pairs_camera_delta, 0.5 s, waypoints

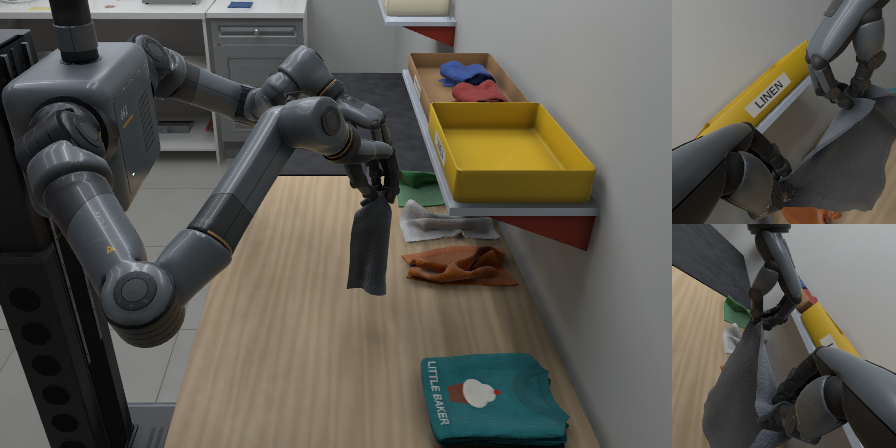R 69 -49 1070, 26 83 49, 62 -54 57, 0, tips 16 43 122, 24 57 125, 6 58 125, -13 50 121. L 68 -125 1207, 22 88 43, -91 2 42, 0, tips 17 -43 122, 24 -56 125, 6 -53 124, -13 -50 121. Base. Camera 782, 0 -86 -51

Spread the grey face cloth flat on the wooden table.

R: position x=+0 y=+1 z=-1 rotation rx=-0.2 ry=+0.2 rz=+0.2 thumb thumb_x=+7 thumb_y=+31 thumb_z=-17 index index_x=-2 index_y=-22 index_z=-10 middle middle_x=+0 middle_y=-13 middle_z=-6 ring ring_x=+0 ring_y=+0 ring_z=+0 | L: position x=+0 y=+0 z=+1 rotation rx=-0.1 ry=-0.1 rz=+0.0 thumb thumb_x=+5 thumb_y=-31 thumb_z=-18 index index_x=-2 index_y=+21 index_z=-10 middle middle_x=+0 middle_y=+9 middle_z=-5 ring ring_x=+0 ring_y=-1 ring_z=+0 | base forward=+0 left=+0 turn_left=+0.0
